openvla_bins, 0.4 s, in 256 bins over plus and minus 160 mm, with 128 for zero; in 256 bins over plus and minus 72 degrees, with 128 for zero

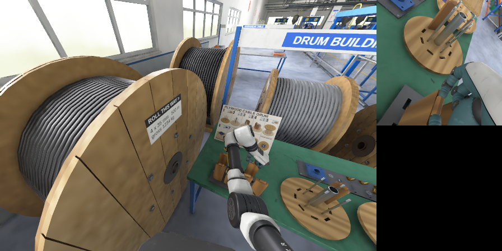R 363 211 682, 0 78 63, 91 26 -32, 15, tips 18 26 107, 19 66 108, 6 45 62, -10 42 56, -22 42 51. Base. Head 12 39. Camera 1564, 0 -78 -63

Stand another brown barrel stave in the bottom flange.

180 155 94 128 115 118 0 128 128 128 128 128 128 128 128 128 128 128 128 128 128 128 128 128 128 128 128
